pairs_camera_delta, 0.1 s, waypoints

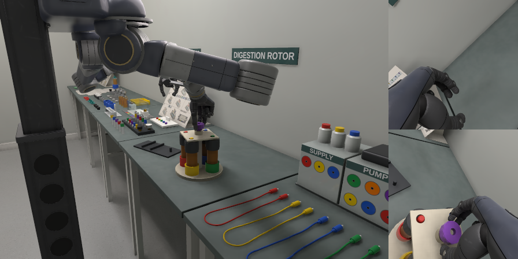R 17 -18 1010, 1 96 27, 38 -26 89, 44, tips 15 17 124, 24 76 125, 6 76 125, -10 40 62, -22 40 55. L -127 -181 1338, 1 96 29, -93 11 -34, 36, tips 15 -21 124, 24 -72 126, 6 -73 125, -10 -40 66, -21 -39 60. Base. Camera 1245, -1 -96 -29

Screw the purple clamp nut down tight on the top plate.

R: position x=+0 y=-1 z=+2 rotation rx=+0.0 ry=-28.3 rz=-8.2 grip=-1 thumb thumb_x=+0 thumb_y=+0 thumb_z=+0 index index_x=+0 index_y=+0 index_z=+0 middle middle_x=+0 middle_y=-1 middle_z=+0 ring ring_x=+0 ring_y=+0 ring_z=+2 little little_x=+1 little_y=-2 little_z=+3 | L: position x=+0 y=+0 z=+1 rotation rx=+0.2 ry=+0.0 rz=+0.0 grip=-1 thumb thumb_x=-1 thumb_y=+1 thumb_z=+0 index index_x=+0 index_y=+0 index_z=+0 ring ring_x=+0 ring_y=+0 ring_z=-1 little little_x=+0 little_y=+0 little_z=+0 | base forward=+0 left=+0 turn_left=+0.0
